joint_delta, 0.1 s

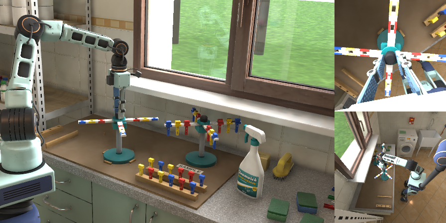R joints -66 40 -74 98 40 74 170, 492 127 1123, 0 1 -100, -11 -99 -1, 31. Torso joints 430. Base. Camera -347 -1251 1695, 59 74 -33, 79 -61 4

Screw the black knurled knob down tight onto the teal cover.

R499502498501502500508519
